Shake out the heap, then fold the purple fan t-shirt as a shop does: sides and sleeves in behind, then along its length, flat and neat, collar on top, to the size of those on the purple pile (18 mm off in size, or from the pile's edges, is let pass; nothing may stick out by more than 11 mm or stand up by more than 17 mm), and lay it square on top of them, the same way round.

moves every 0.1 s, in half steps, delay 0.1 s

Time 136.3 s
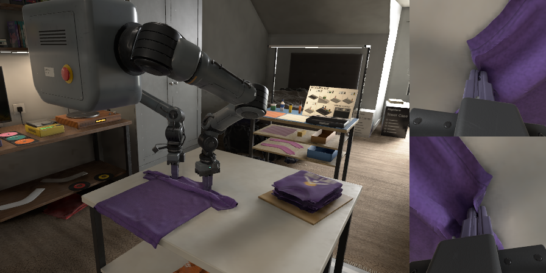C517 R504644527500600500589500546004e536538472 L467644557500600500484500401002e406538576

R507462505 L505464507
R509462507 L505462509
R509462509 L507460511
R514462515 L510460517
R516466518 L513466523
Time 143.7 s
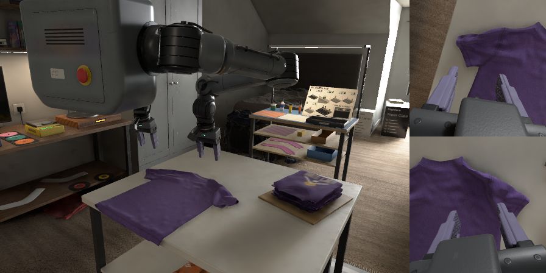C517 R505605524511597523590500456060e557514473 L438605557512597523590500456060e366516570

B491460563
B491458567
B490455571
R500500500 B490454574
B490452577
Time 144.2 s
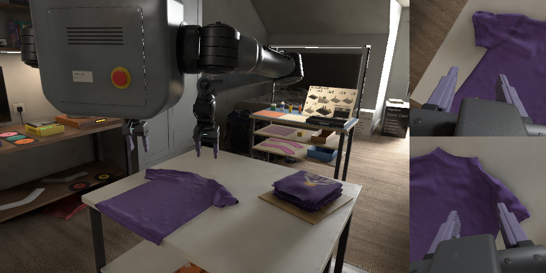C517 R503605528505597525598500480060e566514491 L429605543505597525598500480060e357516539

B490450579
L500500502 B489449581
B489448583
B489448583
B489448583
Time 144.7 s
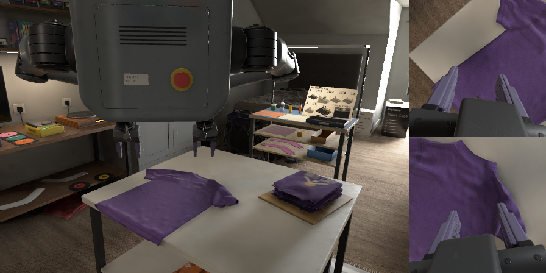C517 R499605531497597525599500511060e570515516 L424605523497597526599500511060e357516498

B489448582
B490449582
B490450580
B490451578
B489453575
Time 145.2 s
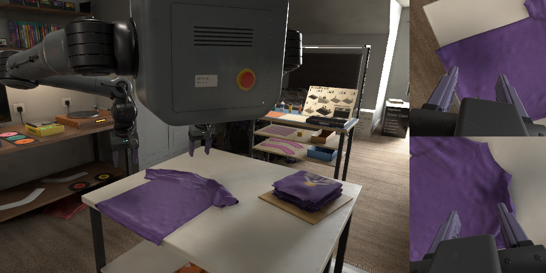C517 R494605534489597523591500542060e566515541 L425605503490597524591500541060e369516457

B490455572
B491457568
B491459565
B491463560
B492466555
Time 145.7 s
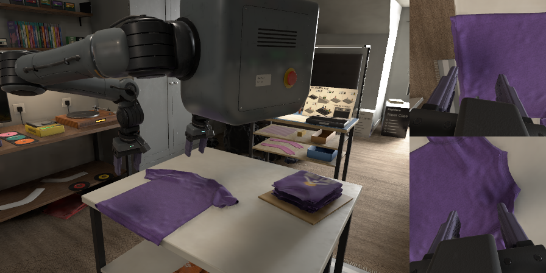C517 R489605535484597520577500564060e557515561 L431605487484597520577500564060e390516427

B493469550
B493473544
B494476538
B495480532
B496484525
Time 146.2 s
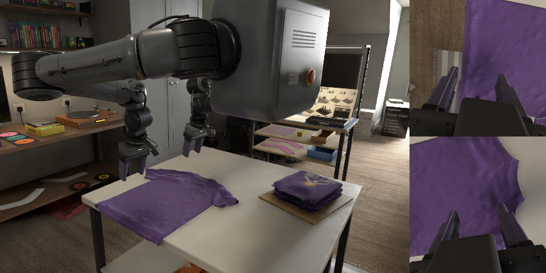C517 R486605534480597516564500576060e548515573 L438605477480597517565500576060e408516411

B497489518
B498493512
B499497506
hold
hold
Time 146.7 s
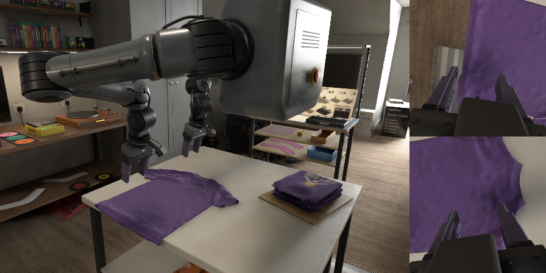C517 R485605534480597515560500580060e544515577 L439605475480597516561500580060e415516406

hold
hold
R509504493500490498500 L507504495498510500480
R519510486500482496500 L513510490496518500500
R524512483502478496500 L517512488496522498500
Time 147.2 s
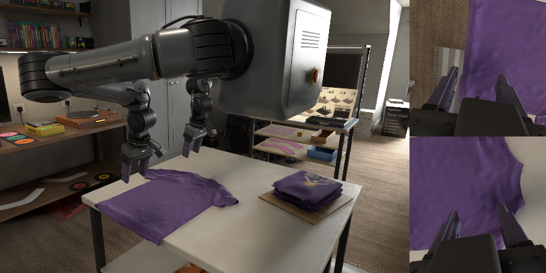C517 R486606533480597514556500583060e544515577 L440605474480597516565501576060e414516406

R524512481502474496500 L519512490496524498500
R524514481500474496500 L519512488496526498500
R528514481500474496500 L519514488496528498500
R530514478501472494500 L520516486494528499500
R530514476501470494500 L520516484494530501500
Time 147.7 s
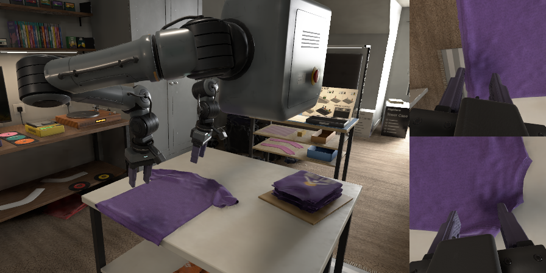C517 R493609528481598510535497594060e547517577 L445609471485598516581503558040e415518403

R530516476501468494500 L520514486494530501500
R532516478501468494500e504504500 L522514485494530499500e498500498
R532516476499468494500e502502500 L524516485494532499500
R532516476499468494500 L522516483494534499500
R533516476501468494500 L524518483494534499500
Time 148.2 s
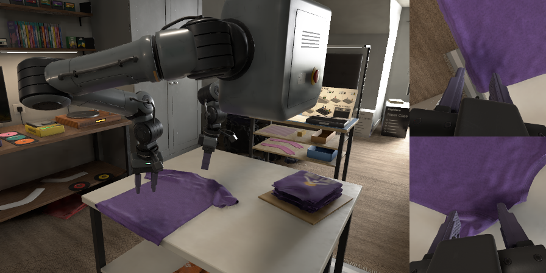C517 R502614522484599506505495600060e548519577 L451613466490599514595505531040e415519403

R533516474501466494500 L522518483494532499500
R533518476501466494500 L522516483494532499500
R534518478501468494500 L522516483494534499500
R533516476499468494500 L524516483494534499500
R533516476499466494500 L524516483494532499500e501504508
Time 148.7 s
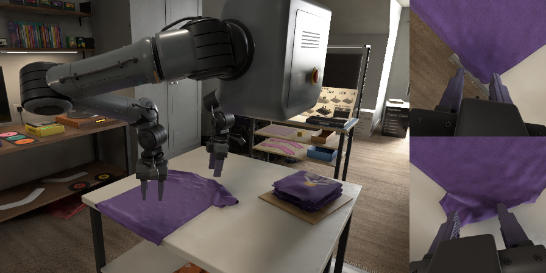C517 R511618515489599502473495596060e548522576 L458618462495599510600505499040e416522403

R533516476501468494500 L522516483494532499500e501502510
R532516476501468494500 L520516484494532501500e499504510
R532516478501470494500 L520516484496530500500
R532514480501470494500 L520516484494530499500
R530514480499472494500 L520514486494528499500
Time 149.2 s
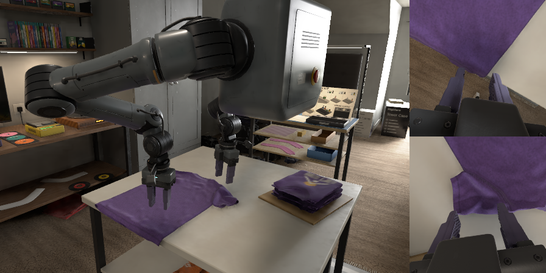C517 R520623509494600500445496583060e546526575 L464623457498600506595504469040e416523405

R526514481500474496500e487508491 L519512486496528498500
R526512481502474496500 L519512486496526498500
R524512481502474496500 L517512486494524501500
R524512485500476496500 L515512488496522500500
R523510487500480496500 L515510490496520498500
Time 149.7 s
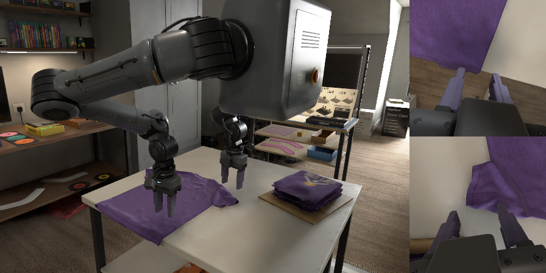C517 R527626503498600500425499566060e542529572 L469626453499600501584501446040e417526409

R513506490500488496500 L507506493498512498500
L502502498500504500500
hold
hold
R500510500502500500484 L500510500500500500496
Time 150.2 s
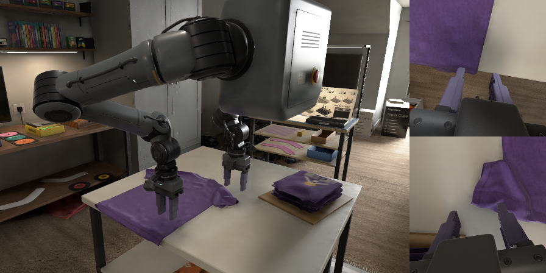C517 R530627502500600500420500560060e542531571 L470627452500600500580500440040e418527410

R500520500 L498522500
R502530498 L500530500
R502534498 L500532500e509514507
R500536500 L500536500
R500538500 L498538500
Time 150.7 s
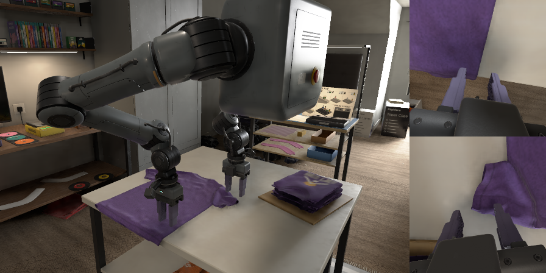C517 R530634502501600501420500560044e542535570 L470634452500600500580500440036e419530410

R502538498 L500538500
R504536498 L502536500
R502530500 L500530500
R500524500 L498524500
L498514500
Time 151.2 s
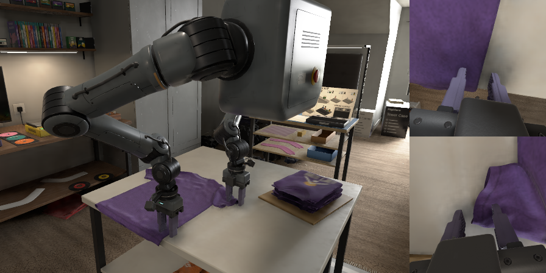C517 R530644502501600501420500560044e545540568 L470644452500600500580500440036e421535410

R500504500
R500506500498500500500
hold
hold
R498504500500500500494 L498502500498500500495
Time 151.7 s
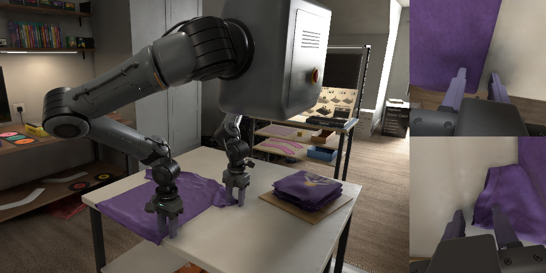C517 R530644502500600500420500560044e545540568 L470645452500600501580501439036e421536410

R496504502500500500488 L496502502498500500489
R494504503
R493504505498500498484e496494502 L494502503500500498484
R496504502e496494502
R496504502498500500492e498494502 L498504498500500500494
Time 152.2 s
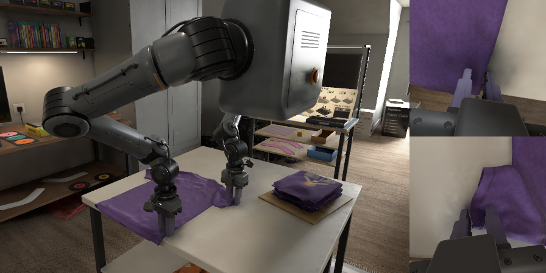C517 R529644503500600501420500560025e545540568 L469645453500600500580500439020e421536410

R494504503e500496502 L496504500
R496504502500500498494 L496502500498500500494
R496504504 L494502503
R496504502498500500496 L496504500500500500497
R494504505 L496504502
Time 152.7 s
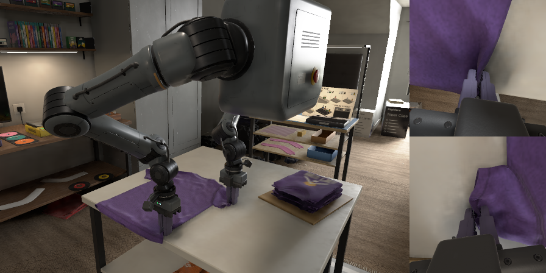C517 R527644503500600501420500560006e544539568 L468645454500600500579501439003e421535411

R496504504500502500495 L496502500
R494504505 L494502503
R494504505500500500500 L494504503
hold
hold
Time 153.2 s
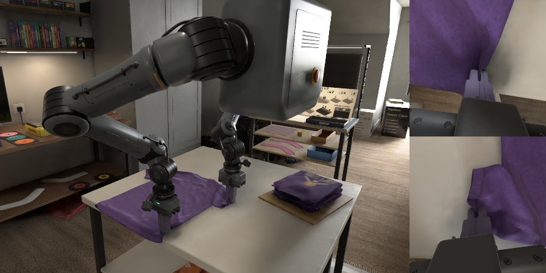C517 R526644504500600500420500561003e544538569 L467645454500600501579501439003e421535410

R498504502
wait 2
R498488502498500498500 L496494500498500498500
R496472502498500496500 L496486500496500496500
R493462505497500494500 L494482505495498494500
R493460505495500494500 L496480504495498494500
R487458508495500494500 L494480503495500494500e493480507
